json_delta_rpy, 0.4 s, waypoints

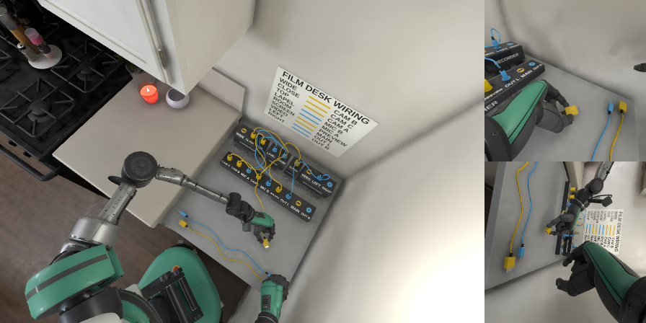R 477 -114 140, 71 -21 -67, 30 96 1, 16, tips 15 25 124, 15 69 125, 7 43 74, -10 40 67, -21 39 60. L 525 35 37, -20 -63 -75, -96 29 1, 7, tips 15 -31 124, 15 -60 125, 6 -44 64, -9 -41 57, -21 -41 52. Base. Camera 346 77 1028, 25 27 -93, 86 -51 8

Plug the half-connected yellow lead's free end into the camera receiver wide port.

{"right": {"position": {"x": -0.1, "y": 0.1, "z": 0.0}, "grip": 0.16, "thumb": {"thumb_x": -0.1, "thumb_y": -0.2, "thumb_z": 0.1}, "index": {"index_x": -0.1, "index_y": -0.3, "index_z": 0.0}, "middle": {"middle_x": 0.0, "middle_y": 0.0, "middle_z": 0.1}, "ring": {"ring_x": 0.0, "ring_y": 0.1, "ring_z": 0.0}, "little": {"little_x": -0.2, "little_y": 0.4, "little_z": -0.4}}, "left": {"position": {"x": 1.3, "y": 3.7, "z": 7.5}, "rotation": {"roll": 1.2, "pitch": -0.9, "yaw": -0.5}, "grip": 0.00, "thumb": {"thumb_x": 2.1, "thumb_y": -15.0, "thumb_z": -4.4}, "index": {"index_x": 2.1, "index_y": 15.0, "index_z": -5.2}, "middle": {"middle_x": 0.0, "middle_y": -0.5, "middle_z": -1.1}, "ring": {"ring_x": -0.8, "ring_y": -1.8, "ring_z": -1.2}, "little": {"little_x": 0.4, "little_y": 0.0, "little_z": 0.0}}, "base": {"forward": 0.1, "left": 0.1, "turn_left": 0.0}}
